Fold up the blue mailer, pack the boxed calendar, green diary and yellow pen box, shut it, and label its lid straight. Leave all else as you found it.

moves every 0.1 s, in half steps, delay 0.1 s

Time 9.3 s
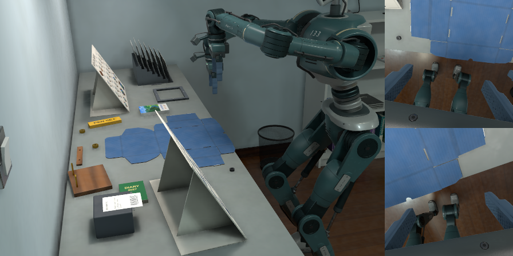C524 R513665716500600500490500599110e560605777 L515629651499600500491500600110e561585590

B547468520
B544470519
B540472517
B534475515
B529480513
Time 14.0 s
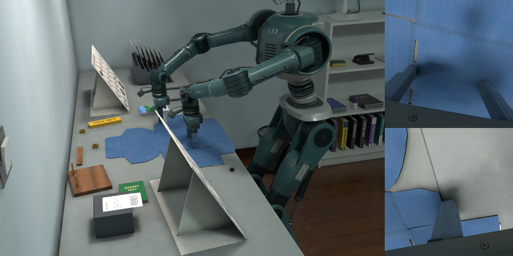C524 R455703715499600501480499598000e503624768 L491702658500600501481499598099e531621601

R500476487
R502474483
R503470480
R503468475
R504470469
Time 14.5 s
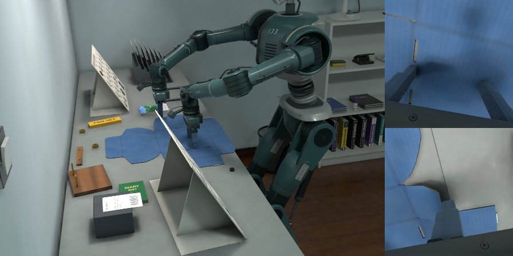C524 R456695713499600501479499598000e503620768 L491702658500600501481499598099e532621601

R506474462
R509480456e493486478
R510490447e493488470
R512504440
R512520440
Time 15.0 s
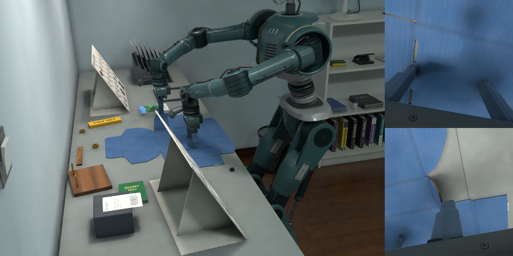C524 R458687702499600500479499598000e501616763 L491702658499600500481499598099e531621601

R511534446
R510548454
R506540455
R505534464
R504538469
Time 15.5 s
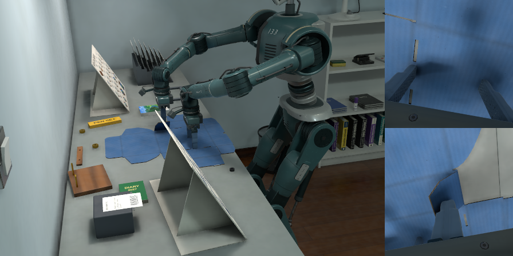C524 R461693688500600500479500598000e500620751 L491702658500600501481499598099e531621600

R501538479
R500534487
R498522494
hold
R497504500
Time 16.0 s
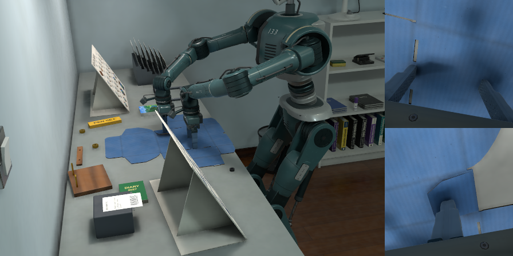C524 R462701684500600500479500598000e501625745 L491702658500600501481499598099e531621601

hold
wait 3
R496506501
hold
hold
R496504498
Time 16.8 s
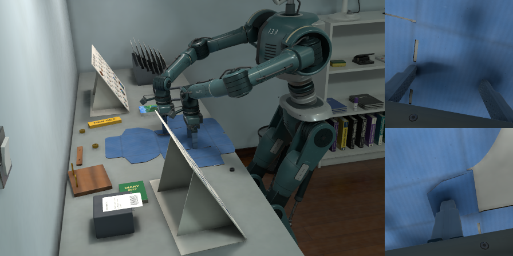C524 R462701684500600500479500598000e501625745 L491702658500600501481499598099e531621601

hold
R497504500
R496502501
R495486506500490500500
R494468515500480500500
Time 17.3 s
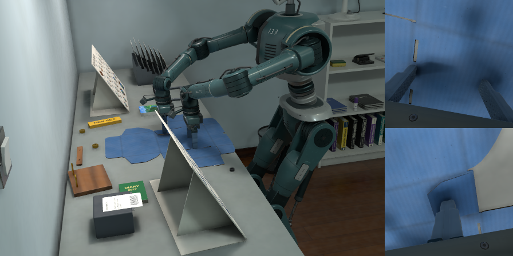C524 R462701685500600500478500597000e501625745 L491702658500600501481499598099e531621601

R493462523500476500500e493470528
R490464533500476500500
R489472541500476500500
R488482547502476499500
R493492543502480499500
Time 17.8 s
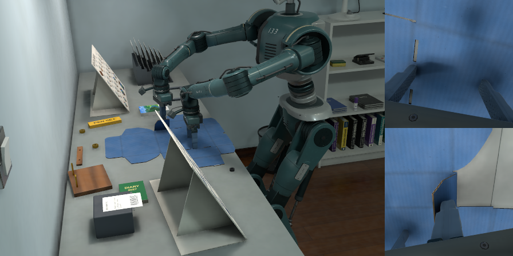C524 R460691693499600500456500590000e500619754 L491702658500600501481499598099e531621601

R502500536500482500500
R521504537500476500500
R540506542502468499500
R564508537502460499500e513492560
R581510524500456500500e515494556
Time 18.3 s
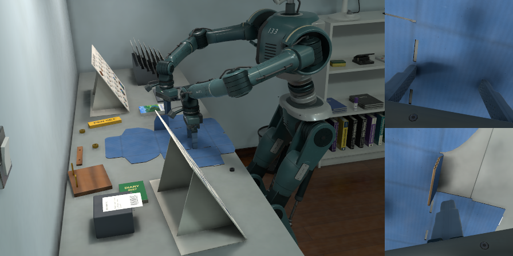C524 R467690705499600500435499576000e502618767 L491702658500600501481499598099e531621601

R589512508500456500500e512496539
R592512495502456499500
R591514478500456497500
R590516466500456497500
R587516459502456499500
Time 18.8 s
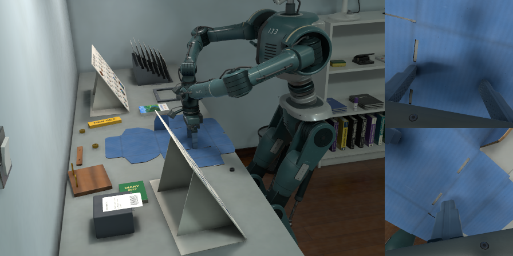C524 R492693704500600500409500542000e505617776 L491702658500600501481499598099e531621601

R586516457502456499500
R586518457502456499500e488508454
R581520458499456498500
R565526460499458498500
R552532466500460500500
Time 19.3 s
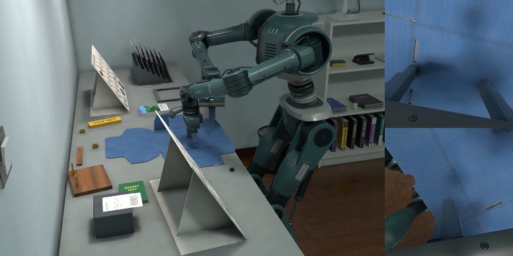C524 R516697692500600500400500501000e502621765 L491702658500600501481499598099e531621601

R531534474500468500500
R515532483499480498500
R504526492499490498500
R500520497
hold
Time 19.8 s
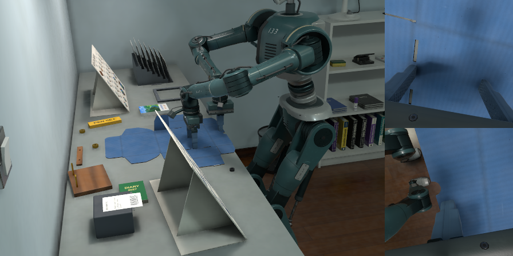C524 R522703687499600500402499479000e502625756 L491702658499600500481499598099e531621601

R500520497500500497500
hold
hold
R516510498
R530500500
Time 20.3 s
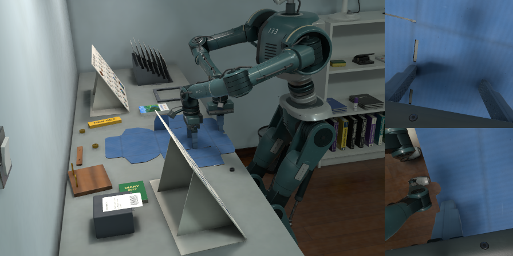C524 R522703687499600501402499479000e502625756 L491702658499600501481499598099e531621601

R545502503
R532504506
R514506502
R497508500
R489506499
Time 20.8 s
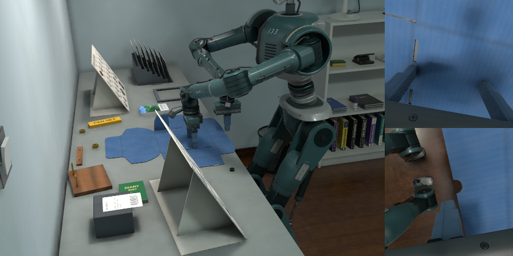C524 R530703688500600500402500479000e502627755 L491702658500600501481499598099e531621601

R484502499
R483502498 L503528500
R485502497
R486498495 L504528499
R486492495
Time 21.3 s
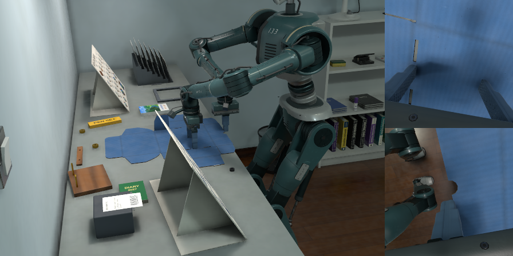C524 R528704688501600501402501479000e502627755 L491702658499600501481499598099e531621601

R486488495
R485484497
R485482497
R485482497
R484484495e494480499
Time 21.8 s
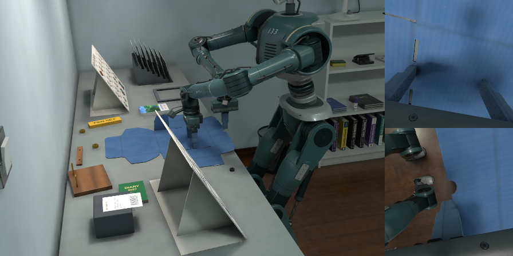C524 R527700688501600501402501479000e502625756 L491702659499600500481499598099e532621601

R484482495e494480499
R482480493
R481480495
R478480494 L506528501
R477480493
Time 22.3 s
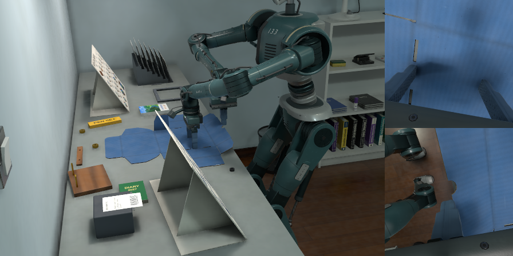C524 R526696687501600501402502479000e501622756 L491702659499600500481499598099e532621600

R474480495
R475482494
R493496498
R516512501
R528534504
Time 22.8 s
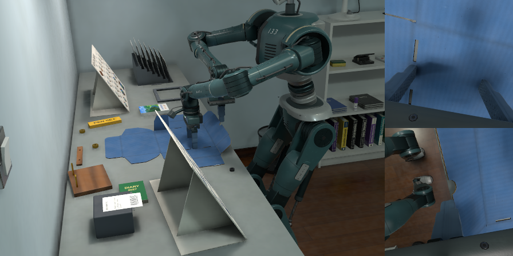C524 R524693687501600501402501479000e500619757 L491702659499600500481499598099e532621600

R526548505
R514550505
R497538500
R488522497
R485508497
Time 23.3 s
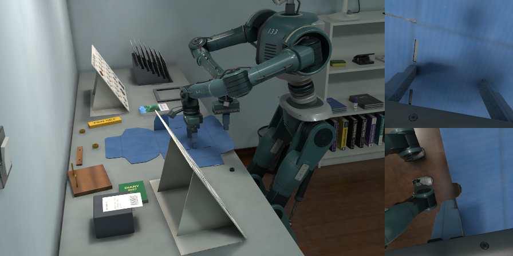C524 R528703688500600500402500479000e502626755 L491702659499600500481499598099e531621600

R488494497
R488482497
R486476498
R485474497
R482472496
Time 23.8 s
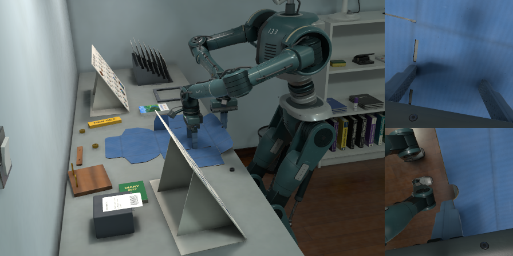C524 R526700687500600500402500479000e501625756 L491702659499600500481499598099e532621600

R479470496
R475470497e495474506
R472472499498500501500e496472511
R465472504494500499500 L503528500
R459474509489502499500 L502528499
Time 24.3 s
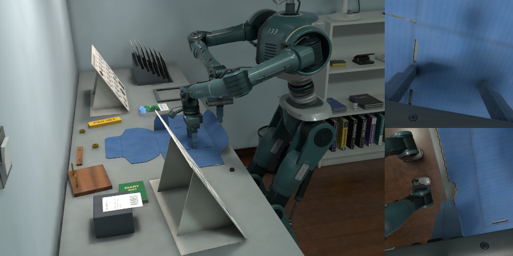C524 R521692687500600499402500479000e500619757 L491702659499600500481499598099e531621601

R451482512486502498500
R445490514486502498500
R439500516486502498500
R439508516486500498500 L503528498
R444516513490500500500
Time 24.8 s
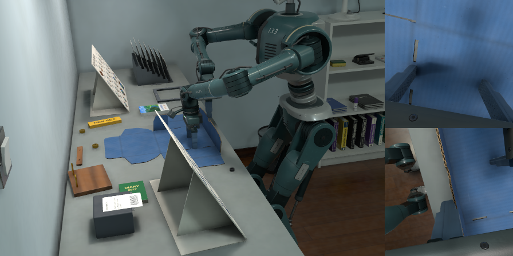C524 R509689690503599486402500479000e502617770 L490702659499600501480499598100e531621601

R450520510
R456524506500502500500
R461526502
R470528500
R477526500
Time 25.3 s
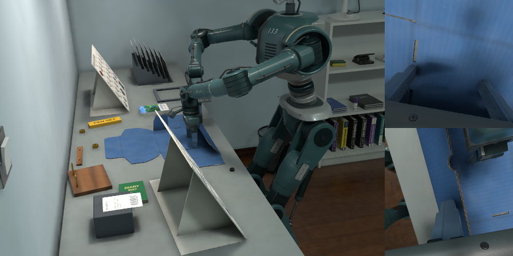C524 R499693690504598482402500479000e504619773 L490702659499600501480499598100e531621601

R484518502
hold
hold
R490512503
hold
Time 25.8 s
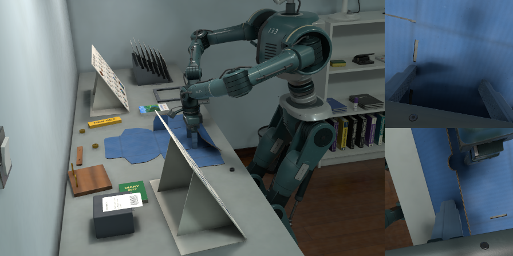C524 R498695690504598482402500479000e504620772 L490702659499600500480499598100e531621601

hold
hold
hold
hold
hold
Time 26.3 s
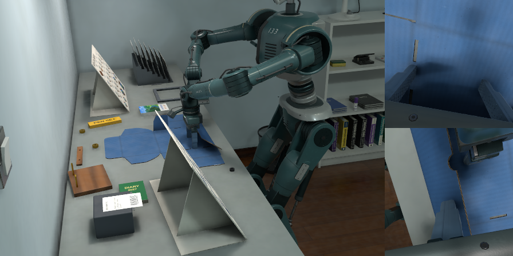C524 R498695690504598482402500479000e504621772 L490702659499600500480499598100e531621601

hold
hold
R498500507
R506488511501500502540
R517482512503500500540e500480513
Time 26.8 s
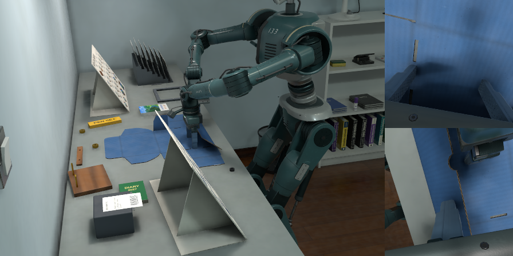C524 R498694690504598482402500479000e504620772 L490702659499600501480499598100e531621601

R524480512501502502540
R531486511500502500540
R537496515500500500540
R552506528502498499540
R566514543502498499533
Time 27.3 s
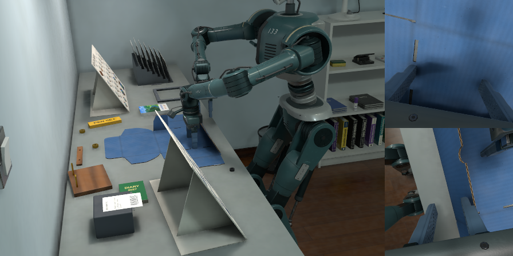C524 R508690694503598483402499479043e505617776 L490702659499600501480499598100e531621601

R560520555
R544524564
R520532578
R500540586e546496570
R492538574e540492555
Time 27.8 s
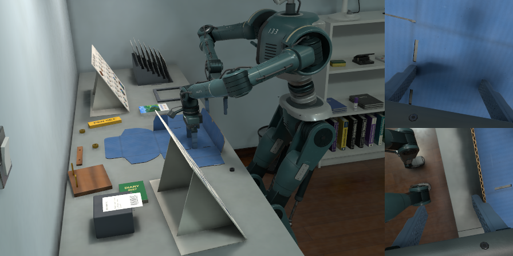C524 R520694710502598481403497477071e513619791 L490702659499600501480499598100e531621601

R495502496500500500500e498500497 L496504501500500500500
hold
hold
hold
hold
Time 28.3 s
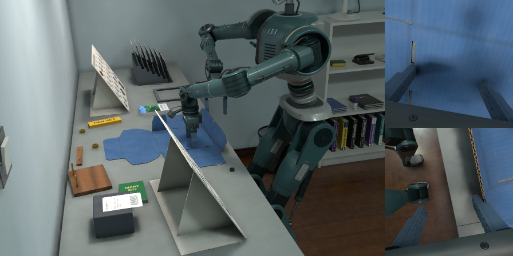C524 R520695712501598481403497477072e515618795 L490702659499600501480499598100e531621601

R495508516500498497500 L499510498
R492516532502498496500 L500514497
R489522541504498495500 L500520497
R483526541504500495500 L500524497
R465522524504502495500 L500526497
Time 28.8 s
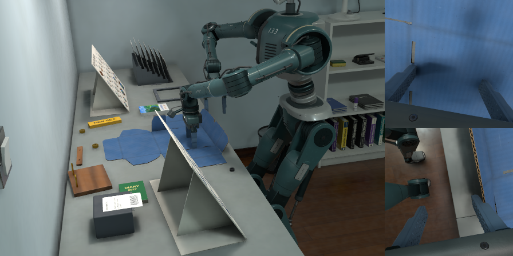C524 R519696718503598482403499474071e518617798 L490702659499600501480499598100e531621601

R452516504
R441512485
R438514472
R446522463
R466526456
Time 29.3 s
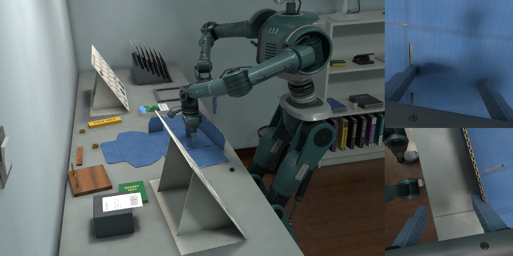C524 R507696716502598483403497476072e517616797 L489702659498600500479499598100e531621602

R482506453
R496500452
R501500449e478502461
R503500445494494499482
R500498450
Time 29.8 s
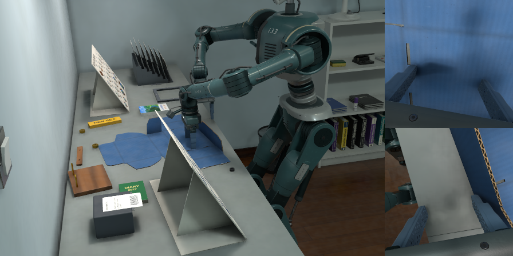C524 R505699706505599485403501477069e510619786 L489702658498600500479499598100e531621601

R497500467497496500474
R496500475
R497500482499498498477
R494500489
R492502493500500500479
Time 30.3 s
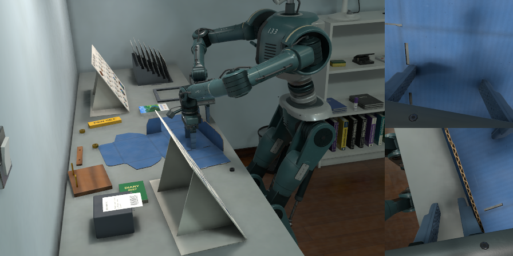C524 R504699698506598483403501475025e506620779 L489702658498600500479499598100e531621601

R492502496
R493502498
R494502499
hold
hold
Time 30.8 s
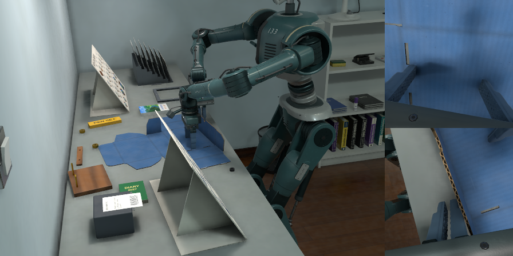C524 R503699697505598483403501475006e506620778 L489702658498600500479499598100e531621601

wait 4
R498500501
hold
hold
hold
R498500501500500500515
R499500506500500500529
R499502516
R495502524500500500525
R493502533
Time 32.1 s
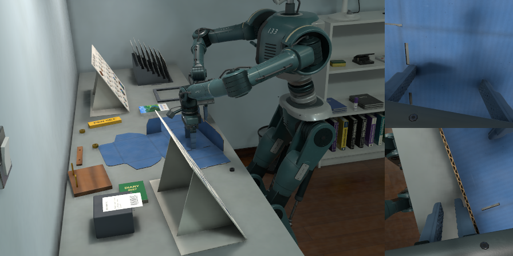C524 R504698699505598483403501475024e507620780 L489702658498600500479499598100e531621601

R489502541
R482502546
R476502544500502500500
R469502526502512499500
R466502508503524498500e496496495
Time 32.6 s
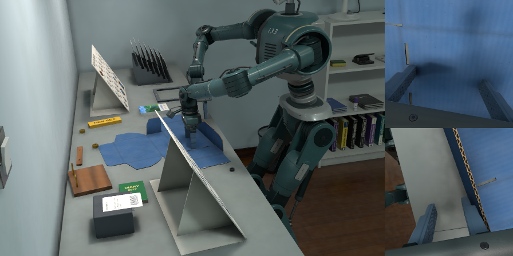C524 R500698710505598483403501475040e511618789 L489702658498600500479499598100e531621601

R456502498505540496500e489492486
R438502497506554498500 L511524504500504497460
R432502494506558495500 L510516500499502496460
R436502491506558495500 L509506496499500496460
R441502482508558497500 L505490486500500497500
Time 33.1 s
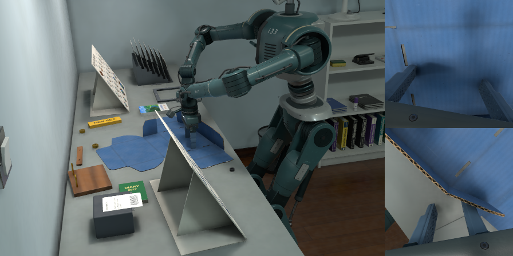C524 R488699711502599486401504514039e509618786 L489702659499600500479499598100e531621601

R448500472508560497500 L499474476499498498500
R458498464506558495500 L489464463499496498500
R466498458505558496500 L488468449499496498460
R481500452506558498500e482500443 L483480435500498500460
R500500450508558497530 L480490427502500499460
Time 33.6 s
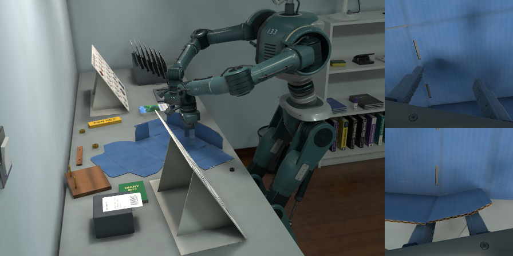C524 R475698703500600493424505565040e504620773 L488696651500600500477500597075e534618595

R514500446506558495500 L479494423502500499460
R528502448506556495500 L478496421500500500460e516492475
R540502444505546496500 L477500424500500500460e516490478
R547504444502534499500 L477502427500500500461
R545514453500520500500 L477506434
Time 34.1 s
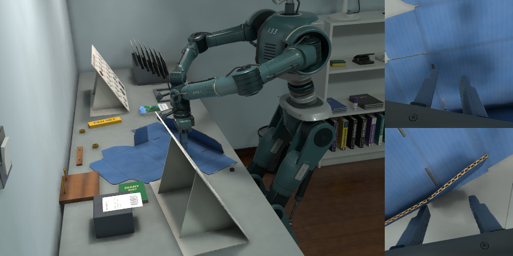C524 R480698690501600500467501594067e501621759 L482694630500600500477500597030e539615587

R537524466 L480510447
R524536482 L485512464
R510542493 L489510476
R499538498 L494508489
R496534501
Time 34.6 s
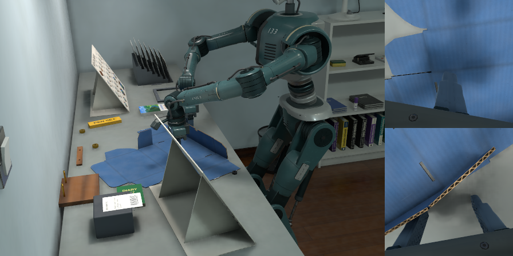C524 R488702682501600499475502597069e501625754 L477696617500600500477500597000e541617585

R493524500 L497502500
R493522500
hold
hold
hold
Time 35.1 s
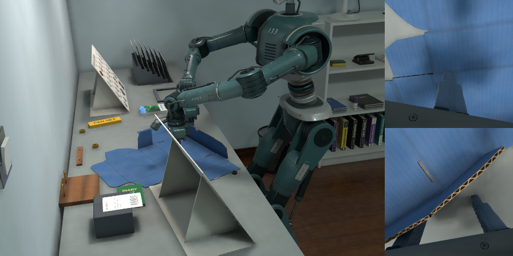C524 R489704682501600500475500597070e501626752 L477696617500600500477500597000e541617585

hold
L494506499
hold
hold
hold
R496504505e499494508 L503492508498508501540
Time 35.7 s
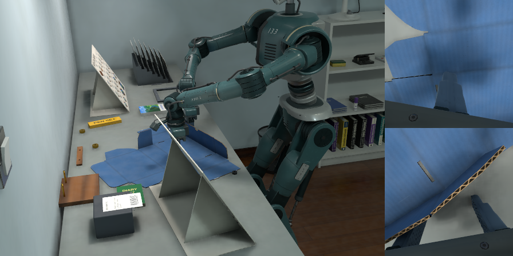C524 R489704682501600501475499597070e501626752 L477696617500600500477500597000e541617586

R501488512 L511482517495520504540
R515478519 L523464530493534508540
R529476525499496498500 L536450543491546512537
R538478536498486501500 L540444550490554513500e511460484
R544482544497474502503 L543448556489558511500e506458491
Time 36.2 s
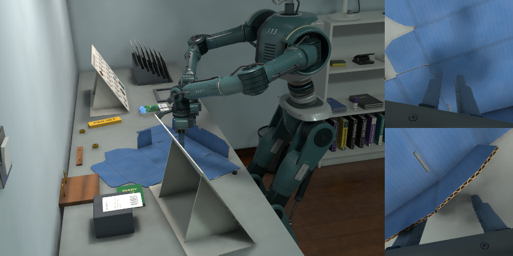C524 R492700686501600500474500597070e501623757 L482689623493600496501504600026e543612582

R544490544495458504500 L544460564488558514500
R540496542495448504500 L548476569488558514500
R536498540495444504500 L549488574489558511500
R534500542495444504500e513484550 L548498576489558511500
R534500542492444503500e516484551 L547500575490554513500
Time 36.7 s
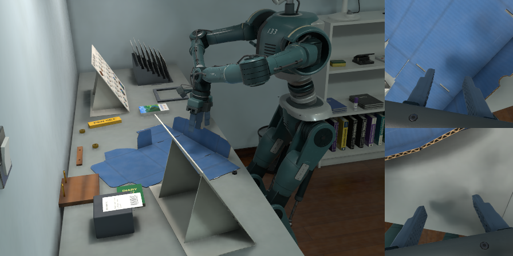C524 R503697697499600495438503578073e504620772 L495679641477597493552519583045e543605582

R536500540492444503500e518484549 L543500570491550512500
R538500539494444505500e520488545 L533500553493538508500
R536500540494444505500 L521500534496524505500
R536500540494444505500 L511502514497512502500
R536500540495444504500 L504502505
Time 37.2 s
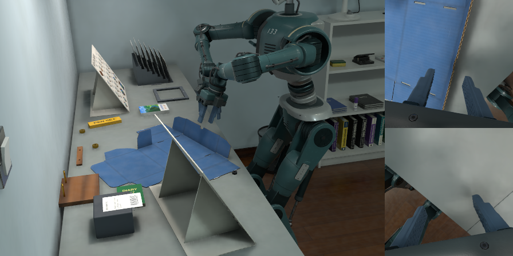C524 R513697709500599488406504535073e509616786 L505679657465594497578531554045e538605588

R536500540495444504500
R535500539494446505500
R529500531495458504500
R521500521497472502500e515488519
R511500511498486501500
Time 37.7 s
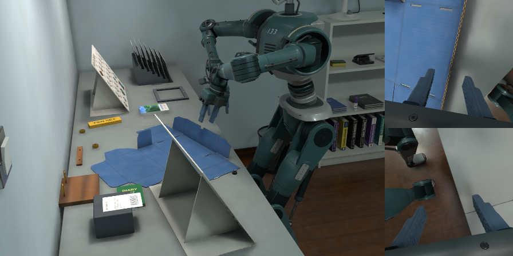C524 R522696719504598483401501485073e517613798 L505679658465594497579531552045e537605589

R502500503500496500500
hold
hold
hold
hold
R500498500 L503500500
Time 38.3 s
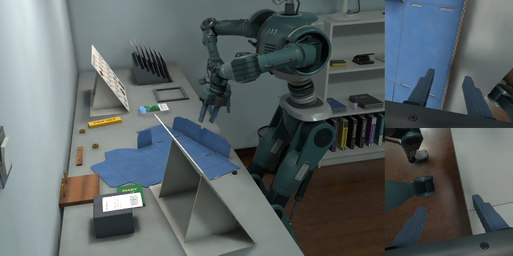C524 R524697721505598483402501479073e518612799 L505679658465594497579531553045e537605589

R502498499
hold
hold
hold
L494516499500500500485
L489536499
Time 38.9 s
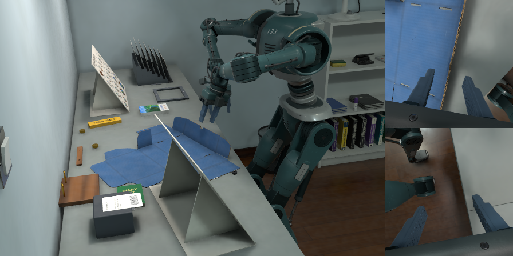C524 R524696721505598483402501479073e518612799 L505679658465594497579531553045e537605589

L484552499503498500500
L482558496e496528508
L486548495
L492532496
L498516497
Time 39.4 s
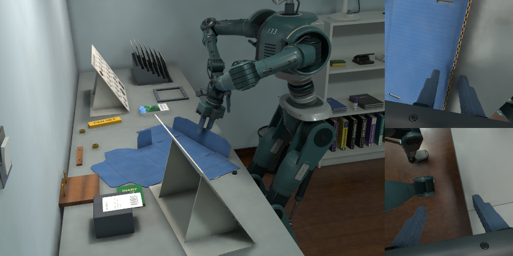C524 R524696721505598483402501479073e518612799 L502693657465594498579530554030e536611591

hold
hold
L500500500500500500470
hold
hold
hold
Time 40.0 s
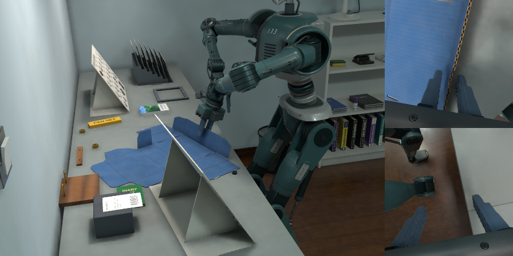C524 R524696721505598483402501479073e518612799 L501694657465594498579531554019e536613590

hold
hold
hold
L502498506502500496500
L504498512506502491500
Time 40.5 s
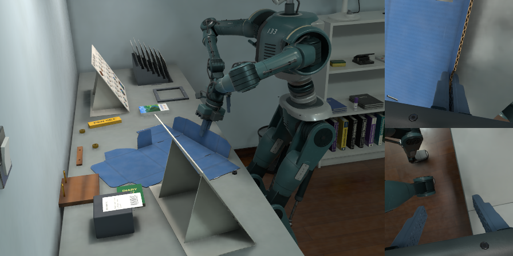C524 R524696721505598483402501479073e518612799 L501694657465594498579530554003e536613591

L509498518509504486500
L514498525511508484500
L515500529511512484500
L517500532509514486500
L520498533507516487500
